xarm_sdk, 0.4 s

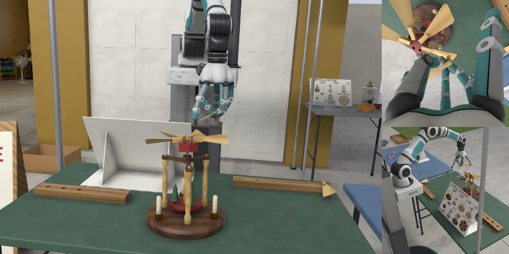R 695 163 344, -1 1 -100, 26 96 1, 9, tips 0 -12 146, 100 -32 140, 7 10 146, -7 10 146, -90 -29 145. Base. Camera 1734 235 529, -97 -14 -22, -15 99 3
arm.set_servo_cartesian([695.5, 162.8, 344.2, 179.7, -0.5, 164.7])
arm.set_gripper_position(47)
arm.move_thumb(0.0, -12.2, 146.2)
arm.move_index(99.8, -32.3, 140.1)
arm.move_middle(7.3, 10.5, 145.6)
arm.move_ring(-6.7, 10.1, 146.4)
arm.move_little(-89.7, -29.3, 145.0)
base.move(0.0, 0.0, 0.0)

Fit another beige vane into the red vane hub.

arm.set_servo_cartesian([758.6, 83.2, 326.5, 179.9, 0.1, 162.5])
arm.set_gripper_position(0)
arm.move_thumb(0.0, 1.9, 137.8)
arm.move_index(99.5, -32.0, 140.7)
arm.move_middle(4.2, -0.5, 139.6)
arm.move_ring(-1.6, -2.6, 138.6)
arm.move_little(-89.5, -29.3, 145.1)
base.move(0.2, 0.1, 0.0)
